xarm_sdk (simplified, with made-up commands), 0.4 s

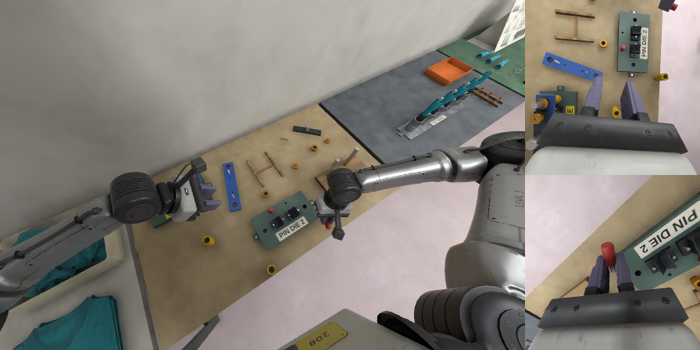R 263 -284 103, -24 10 -97, 40 92 0, 15. L 420 31 257, 0 -65 -76, -100 0 0, 31. Base. Head -24 62. Camera 218 -26 700, 42 -19 -89, -41 -91 0
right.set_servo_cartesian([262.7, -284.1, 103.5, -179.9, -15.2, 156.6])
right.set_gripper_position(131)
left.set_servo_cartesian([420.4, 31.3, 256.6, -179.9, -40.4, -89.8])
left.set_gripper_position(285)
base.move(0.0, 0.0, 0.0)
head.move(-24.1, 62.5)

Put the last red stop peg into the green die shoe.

right.set_servo_cartesian([290.5, -195.2, 138.7, -180.3, -26.7, 134.4])
right.set_gripper_position(0)
left.set_servo_cartesian([420.4, 21.5, 246.5, -179.9, -40.9, -89.9])
base.move(0.0, -0.1, 0.0)
